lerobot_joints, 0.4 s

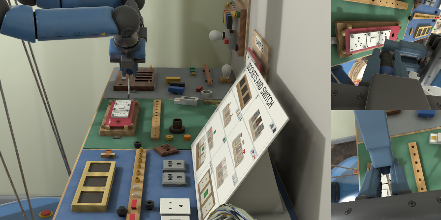R joints -16 -5 96 41 -80 103, 389 21 129, 0 67 -75, 100 0 -1, 20. L joints -2 -7 99 45 -90 3, 390 46 145, 0 -71 -70, 0 -70 71, 22. Torso joints 720. Base. Camera 487 -1382 510, 0 94 -34, 100 0 1
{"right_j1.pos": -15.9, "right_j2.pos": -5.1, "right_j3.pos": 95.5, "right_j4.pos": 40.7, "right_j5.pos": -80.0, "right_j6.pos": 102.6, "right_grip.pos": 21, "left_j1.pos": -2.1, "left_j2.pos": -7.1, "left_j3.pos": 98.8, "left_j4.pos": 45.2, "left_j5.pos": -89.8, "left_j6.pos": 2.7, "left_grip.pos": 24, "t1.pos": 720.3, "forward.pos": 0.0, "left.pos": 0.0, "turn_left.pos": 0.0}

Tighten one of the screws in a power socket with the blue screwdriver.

{"right_j1.pos": -15.9, "right_j2.pos": -5.1, "right_j3.pos": 95.4, "right_j4.pos": 40.7, "right_j5.pos": -80.0, "right_j6.pos": 102.6, "right_grip.pos": 39, "left_j1.pos": -2.1, "left_j2.pos": -7.1, "left_j3.pos": 98.8, "left_j4.pos": 45.2, "left_j5.pos": -89.7, "left_j6.pos": 2.7, "left_grip.pos": 0, "t1.pos": 720.4, "forward.pos": 0.0, "left.pos": 0.1, "turn_left.pos": 0.0}
